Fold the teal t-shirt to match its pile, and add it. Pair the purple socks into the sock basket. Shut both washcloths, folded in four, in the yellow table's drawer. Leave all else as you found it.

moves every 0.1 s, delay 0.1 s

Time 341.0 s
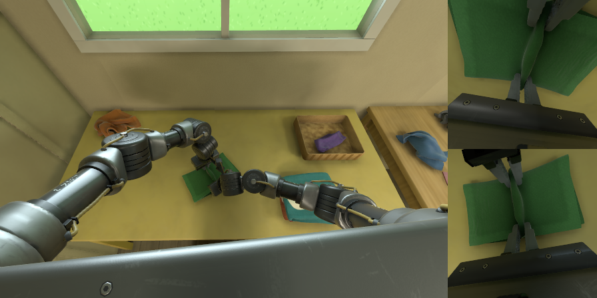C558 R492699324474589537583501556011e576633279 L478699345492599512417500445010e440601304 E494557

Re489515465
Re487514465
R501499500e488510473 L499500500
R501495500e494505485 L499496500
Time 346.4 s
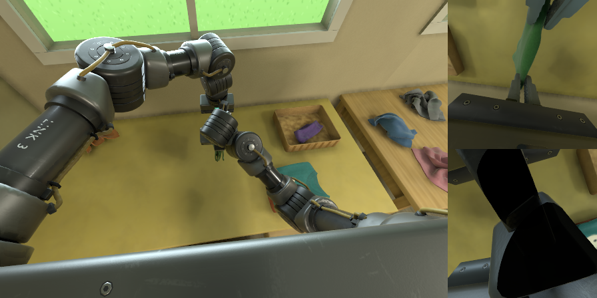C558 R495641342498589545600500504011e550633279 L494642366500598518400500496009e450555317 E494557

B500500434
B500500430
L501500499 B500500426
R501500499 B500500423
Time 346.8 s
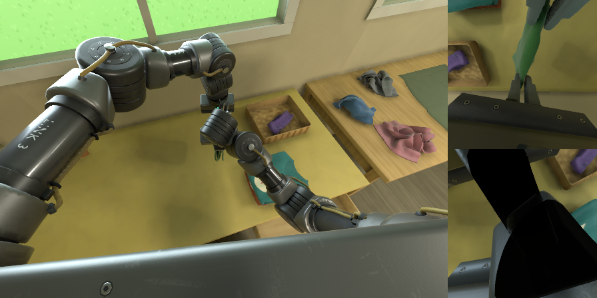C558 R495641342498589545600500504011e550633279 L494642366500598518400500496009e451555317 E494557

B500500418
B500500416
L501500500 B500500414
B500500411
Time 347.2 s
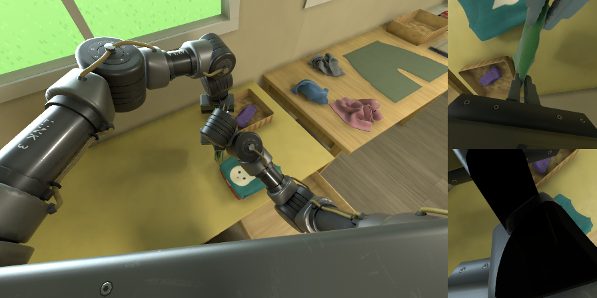C558 R495641341498589545600500504010e550633278 L495642366500598518400500496009e451555317 E494557

B500500409
B500500410
B500500410
R500499499 B500500410
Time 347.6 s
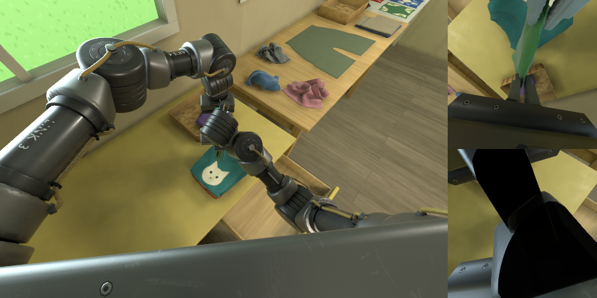C558 R495641341498589545600500504010e550633278 L495642366500598517400500496009e451556317 E494557

B500500411
B500500412
B500500415
B500500418
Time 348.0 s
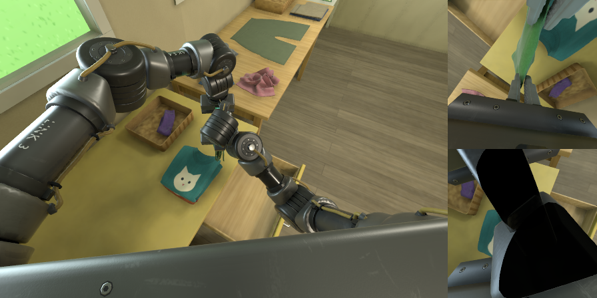C558 R496641341498589545600500504010e550633278 L495642366500598517400500496009e451556317 E494557

B500500421
B500500425
B500500429
B500500433
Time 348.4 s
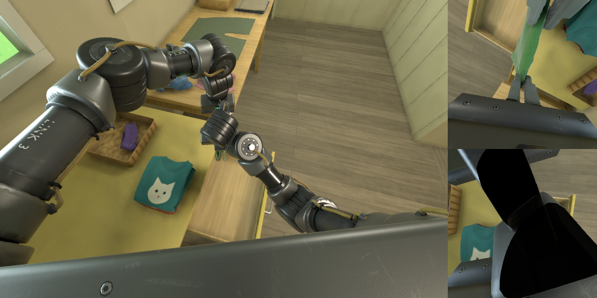C558 R495641341498589545600500504010e550633278 L495642366499598518400500496009e451556317 E494557

B500500438
L499499500 B500500444
R499500500 B500500451
B500500457
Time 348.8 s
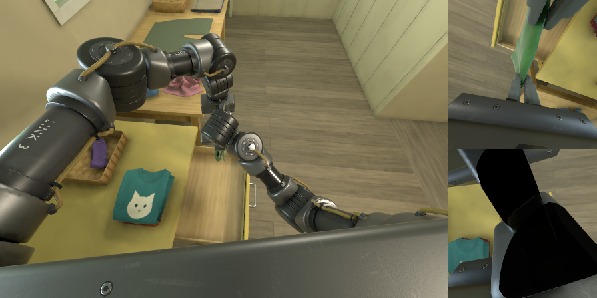C558 R495641341498589545600500504010e550633278 L494642366499598518400500496009e450556317 E494557

B500500463
R499499499 L499500500 B500500470
B500500476
L499500499 B500500484
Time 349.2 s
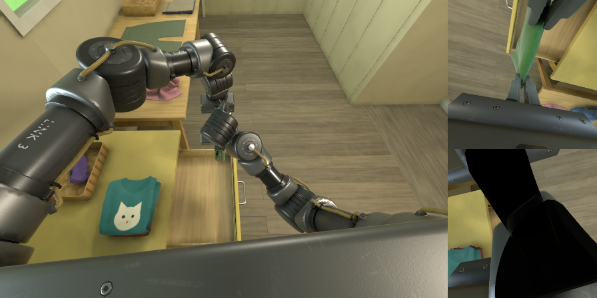C558 R495641342498589545600500504009e550633279 L494642367500598518400500496009e450555317 E494557

R498500500 L498500499 B500500491
hold
hold
hold
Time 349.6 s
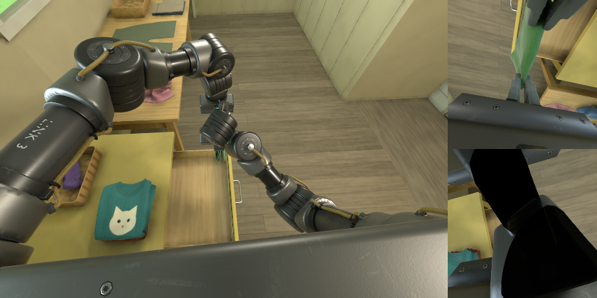C558 R495641342498589545600500504009e550633279 L494642366499598518400500496009e450555318 E494557

hold
hold
hold
hold
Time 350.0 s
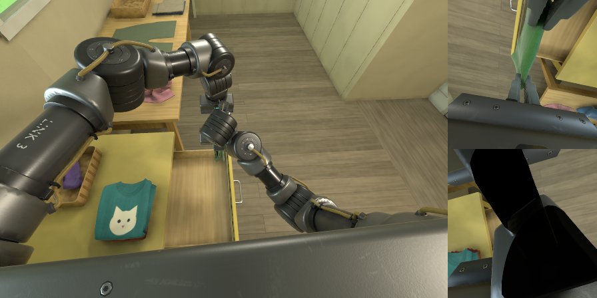C558 R495641342498589545600500504009e550633279 L494642366500598518400500496009e450555318 E494557

hold
hold
hold
hold
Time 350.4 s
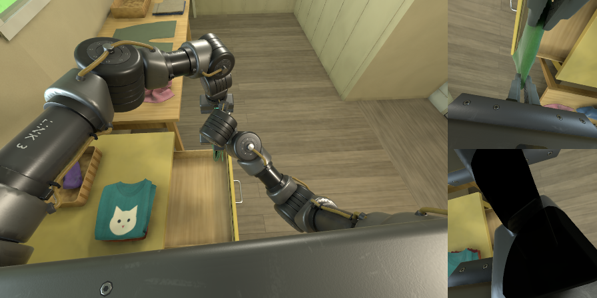C558 R495641342498589545600500504009e550633279 L494642366500598518400500496009e450555318 E494557

hold
hold
hold
hold
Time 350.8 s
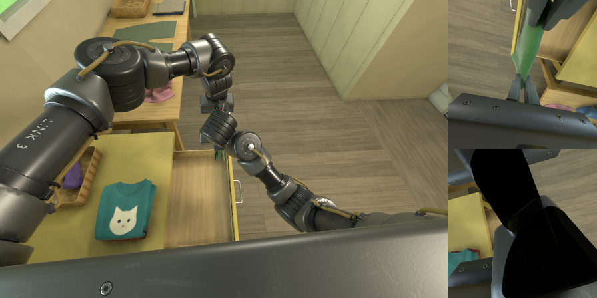C558 R495641342498589545600500504009e550633279 L494642366500598518400500496009e450555318 E494557

hold
hold
hold
hold
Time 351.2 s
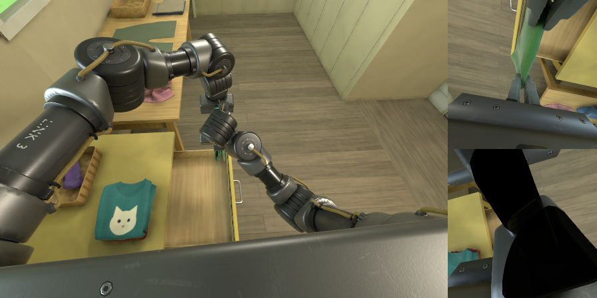C558 R495641342498589545600500504009e550633279 L494642366500598518400500496009e450555318 E494557

hold
hold
R500501500 L500501500
R500504500e500505500 L500504500e500504500
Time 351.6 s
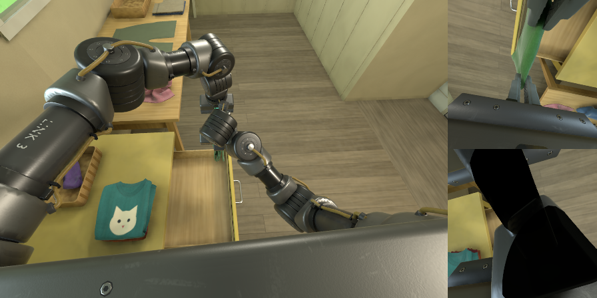C558 R495641342498589545600500504009e550633279 L494642366500598518400500496009e450555318 E494557

R500510500e500510500 L500510500e500510500
R500516499e499517500 L500516500e499516500
R500521500e500521500 L500521500e500521500
R500526500e502524500 L500526500e500525500
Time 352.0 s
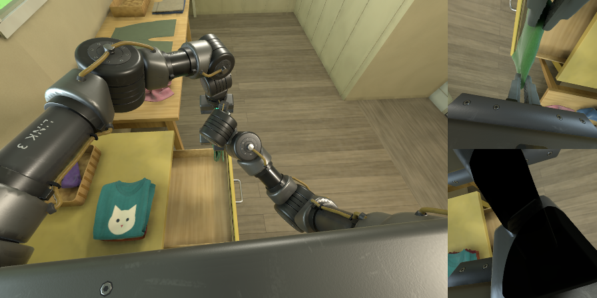C558 R495642342498589545600500504009e550633279 L494642366500598518400500496009e450556318 E494557

R500528500e503524499 L500528500e501527500
R500525500e502523499 L500525500e500525500
R500522499e500522500 L500522500e500522500
R500521499e500522500 L500521499e500522500
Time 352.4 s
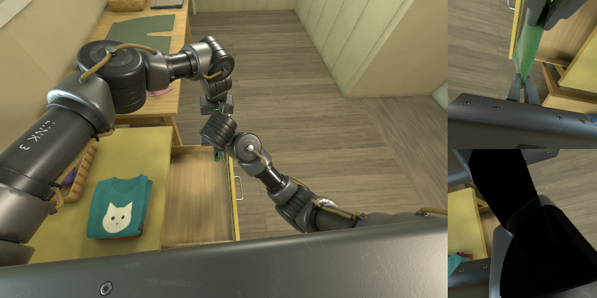C558 R495643342498589545600500504009e551633278 L494644366500598518400500496009e450557317 E494557

R500522499e500522500 L500523499e500523500
R500521500e500521500 L500521500e500521500
R500520500e499521500 L500520500e500520500
R500520500e500521500 L501520500e500520500
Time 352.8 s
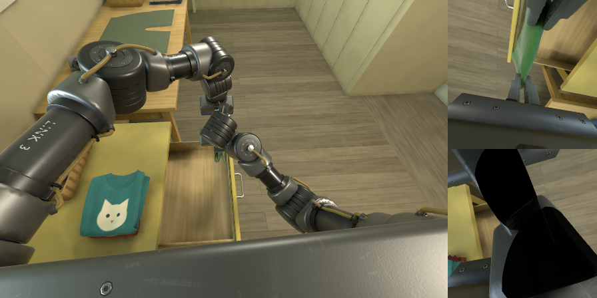C558 R495643342498589545600500504009e551633278 L494644366500598518400500496009e450557317 E494557

R499520500e500521501 L500520500e500521500
R500521500e500522500 L500521500e500522500
R500521500e500522500 L500521500e499521500
R500523499e500523500 L500523499e500523500
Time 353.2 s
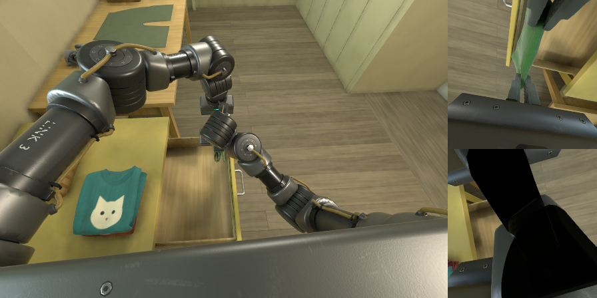C558 R495643342498589545600500504009e551633279 L494644367500598518400500496009e450557318 E494557

R500523499e500523500 L500523500e500523500
R500522500e500523500 L500522500e500523500
R500522500e500522500 L500522500e500522500
R500521500e500522500 L500521500e500521500
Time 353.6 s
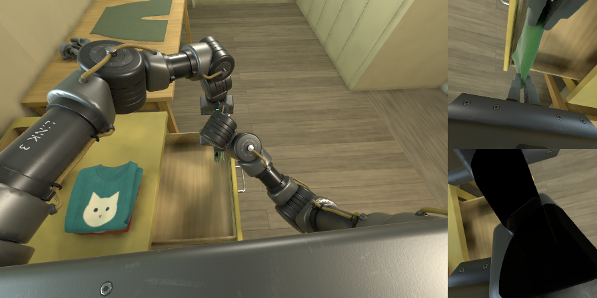C558 R495643342498589545600500504009e551633278 L494644366500598518400500496009e450557317 E494557

R500519500e499522501 L500519500e499520500
R500514500e497520502 L500514500e498517501
R500509499e497514501 L500509500
hold
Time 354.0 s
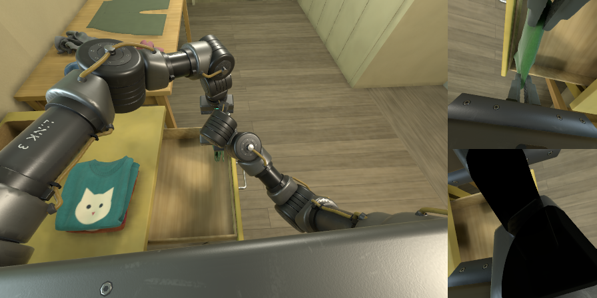C558 R495642342498589545600500504009e550633279 L494643366500598518400500496009e450556318 E494557

hold
hold
R500501500
hold
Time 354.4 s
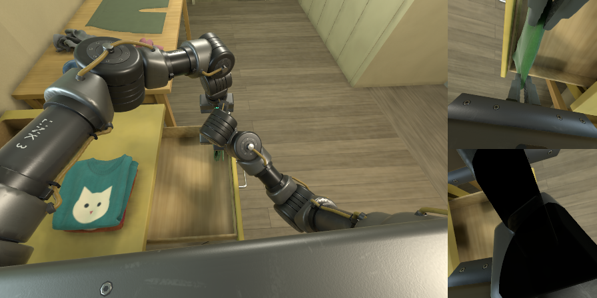C558 R495641342498589546600500504009e550633279 L494642366500598518400500496009e450555318 E494557

hold
hold
hold
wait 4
R501503500 L500503500
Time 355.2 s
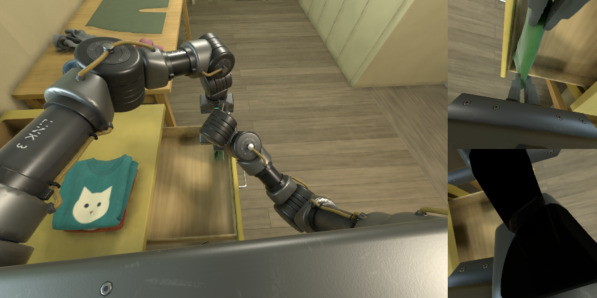C558 R495641342498589545600500504009e550633279 L494642366500598518400500496009e450555318 E494557

R502507501 L501507501
R503512502 L502512502500500499500
R503514503 L503514503
R502516502500499500500 L502516503500500498500
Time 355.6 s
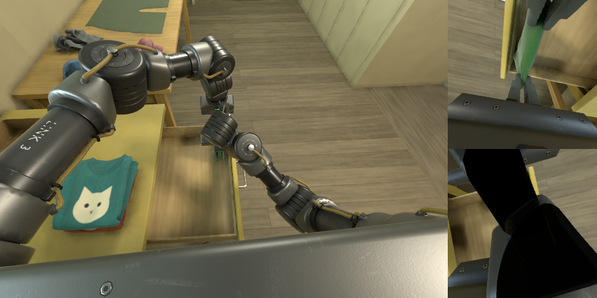C558 R495644342498589545600500504009e551633278 L494644367500598517400501496009e451557317 E494557

R502516502 L501516503
R501517501 L500517501501500498500
R500516501 L500517501501500498500
R498516500500500501500 L498516500
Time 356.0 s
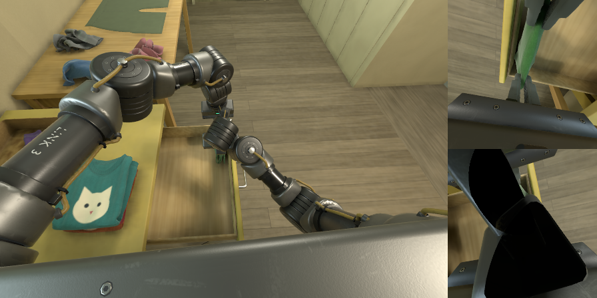C558 R496650343498589545600500505009e554634277 L495651368502598518400503495009e452562317 E494557

R495515499 L495515500500500498500
R491513498500500502500 L491512499
R488510499500500502500 L488510499
R485507498500500502500 L486507498
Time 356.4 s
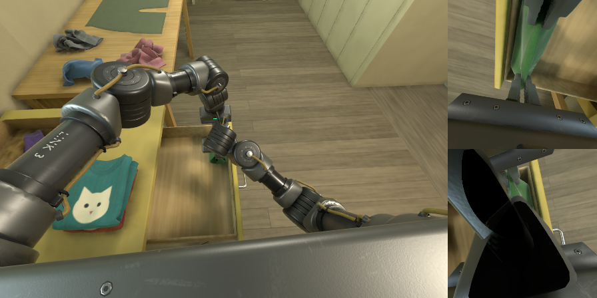C558 R494657343496589545600501505009e556635277 L493657368504598518400505495009e449566316 E494557

R484504498500500502500 L484505498
R484503498 L484504498
R484504498499500501500 L484504499
R484505498500500502500 L484505499
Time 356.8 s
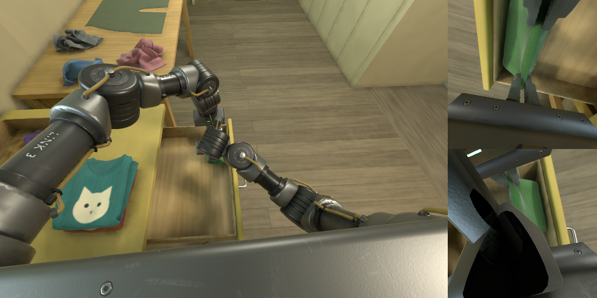C558 R488659342494589545600504505008e554634278 L487660367504598518400505495009e443567317 E494557

R484506498500500502500 L484506499
R486507499500500502500 L485508498
R486508498500500502500 L486509498
R487509498500500502500 L486510498
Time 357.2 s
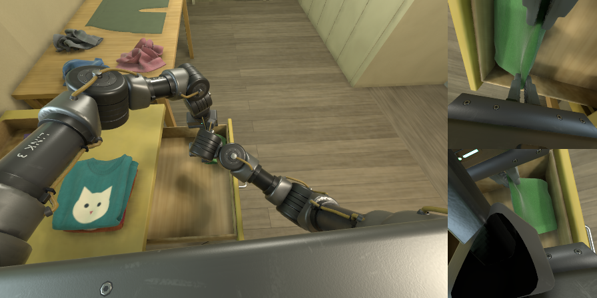C558 R482661342492589545600506505008e551633280 L481662367504598518400505495009e436568317 E494557

R487509498500500502500 L487510499
R487510499499500502500 L488510499
R487511499500500502500 L487511499
R488511498500500502500 L488511499
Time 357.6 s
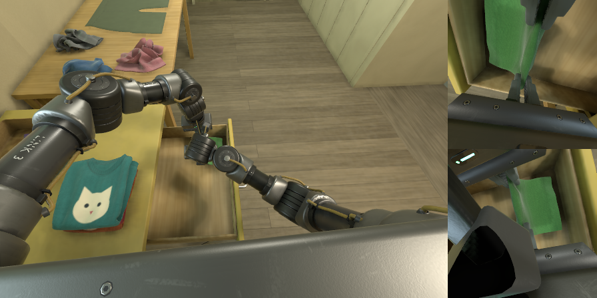C558 R477665342490589545600508505008e549632281 L475666366504598518400505495009e432571317 E494557

R489512498500500502500 L488512499
R489512498 L489512499
R490513499500500502500 L489513499
R490513499 L490513499
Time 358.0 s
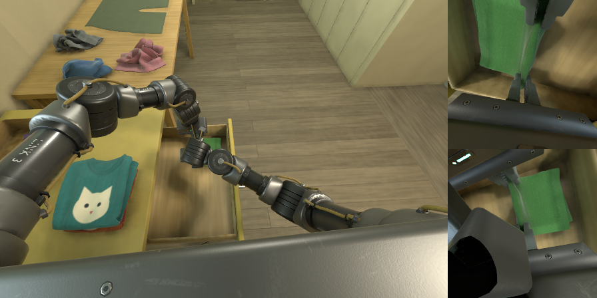C558 R472670341489589545599510505008e547631281 L470671366504598518400505495009e429574316 E494557

R490513499500500502500 L491514499
R491513499 L492514499
R492513499500500502500 L492514499
R494511499 L493511499
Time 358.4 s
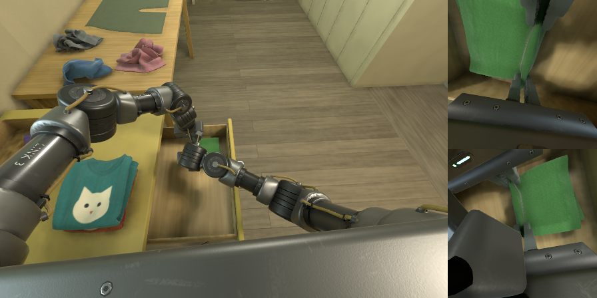C558 R468676341487588545599512505008e545630282 L467677366504598518400505495009e427577315 E494557

R496509499 L496509499
R498506499 L498506499
hold
hold
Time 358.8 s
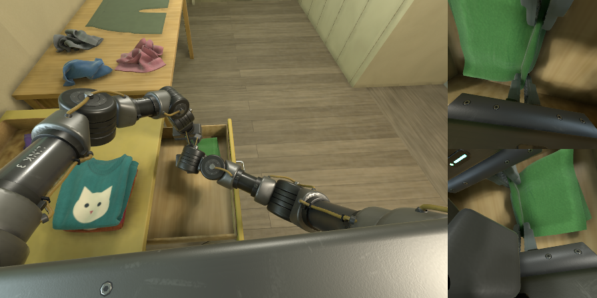C558 R466679341486588546599514505008e544630283 L465679366505598518400506495009e426579315 E494557

hold
R500501500 L498503500
R499499500 L498501500499500501505
R498498500 L497499500499500502500
R497496499499500501506 L496498499500500503510
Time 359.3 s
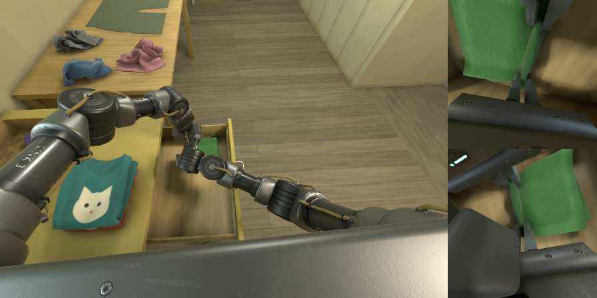C558 R466678341486588546599513505008e543630282 L465679366505598518400506495009e426579315 E494557

R497496499 L496499499500500502504
R496497499500500501513 L497499499500500501500
R496499500500500501500 L497499500500500501500
R496499500500500501506 L497499500500500501511
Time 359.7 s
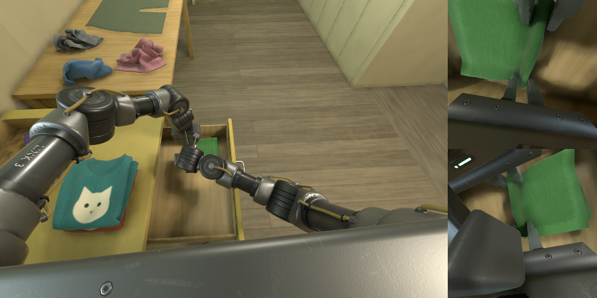C558 R465677340485588545599514505021e543630282 L463678365502598518400503495016e426578315 E494557

R497499500 L497500500
R497499500 L496500500500500501500
R494500499500500501500 L494500499
R491500499500500502500 L491500499500500501500
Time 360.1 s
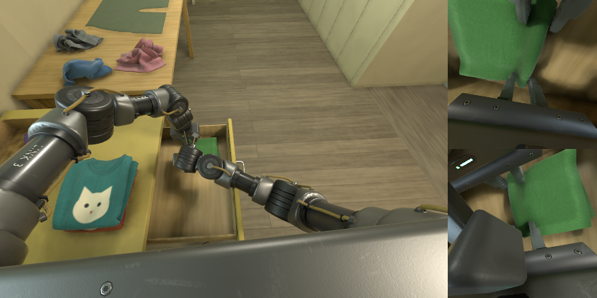C558 R463677340484588545599515505027e542630282 L462678365501598518400502495027e425578315 E494557

R490500499499500503500 L489500499
R491498499499500503500 L490499499500500501500
R493495499500499503500 L493496499
R495490499500500502503 L496491500500500500503
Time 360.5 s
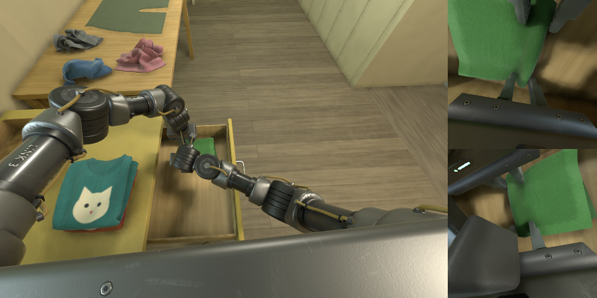C558 R460676340481588544598518504027e540630281 L458678365500598518400501495027e423577315 E494557

R499485500500500501500 L500484500
R502479500500500501500 L503479500500500499504
R507476500 L506476499
R509474499 L509473499500500498500
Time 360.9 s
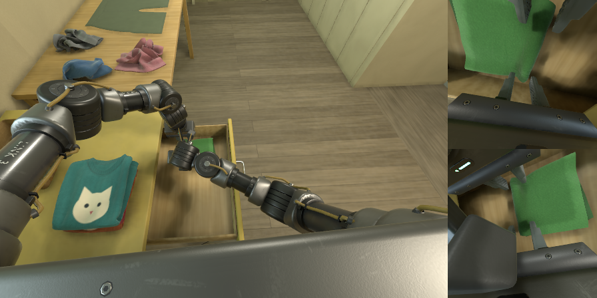C558 R459671340479587544598521505030e540630281 L458673365501598518400501495031e420573315 E494557

R513472497 L513471497500500498500e497479504
R516471495500500500504 L515470495500500498503
R519470493 L519470493500500498500
R520472492 L519471492500500498500
